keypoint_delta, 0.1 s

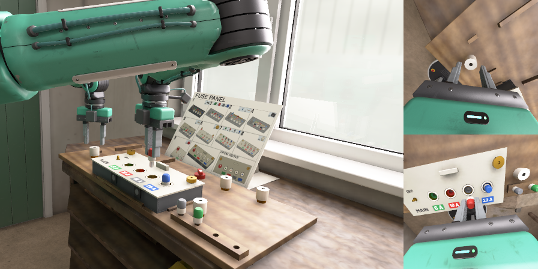R -113 226 788, 0 100 -1, 70 -1 -71, 19. L -364 285 1076, -1 100 -1, 100 1 -1, 45. Base. Camera 1145, 2 21 98, 100 -8 0

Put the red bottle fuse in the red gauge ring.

R471503537511499488484500516 L500500500 B500500500
